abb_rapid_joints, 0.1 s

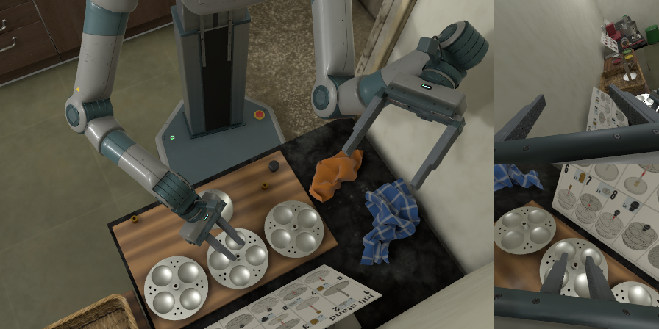R joints 17 28 -27 101 -138 61 -14, 640 -156 90, 50 46 -74, 68 -74 0, 36. L joints 56 -13 19 111 42 -113 127, 706 78 600, 56 -77 -29, -81 -44 -40, 128. Torso joints 884. Camera 973 -291 1355, -40 17 -90, 31 95 4
T_ROB_R: MoveAbsJ [16.7,27.7,-27.3,101.1,-137.6,60.7,-14.2], vmax, fine, tool0;
T_ROB_R: g_MoveTo 35.6;
T_ROB_L: MoveAbsJ [55.7,-12.7,19.0,110.8,41.6,-113.4,126.9], vmax, fine, tool0;
T_ROB_L: g_MoveTo 128.0;
Set_torso [883.7];

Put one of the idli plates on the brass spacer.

T_ROB_R: MoveAbsJ [16.6,26.6,-28.0,97.4,-137.7,57.7,-16.3], vmax, fine, tool0;
